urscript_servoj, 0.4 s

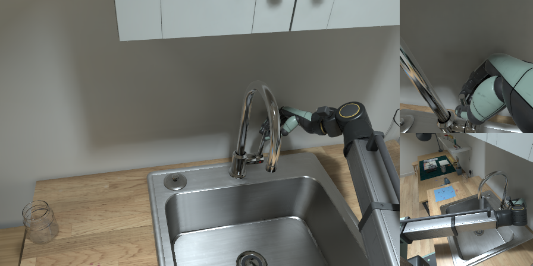R joints 108 93 203 158 57 -67 -13, -18 -841 143, 77 -3 -64, 0 -100 5, 9, tips 17 32 124, 22 55 124, 4 56 125, -12 53 122. Torso joints 621. Camera 340 -130 772, -18 -75 -63, -98 21 3
servoj([1.8813, 1.6184, 0.203, 0.158, 1.0004, -1.1745, -0.2215])
rq_move(231)
set_thumb([0.017, 0.032, 0.124])
set_index([0.022, 0.055, 0.124])
set_middle([0.004, 0.056, 0.125])
set_ring([-0.012, 0.053, 0.122])
set_torso([0.621])

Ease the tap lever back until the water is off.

servoj([1.9184, 1.6775, 0.200, 0.155, 1.0227, -1.2078, -0.2358])
rq_move(142)
set_thumb([0.015, 0.017, 0.124])
set_index([0.021, 0.078, 0.125])
set_middle([0.004, 0.075, 0.126])
set_ring([-0.012, 0.073, 0.122])
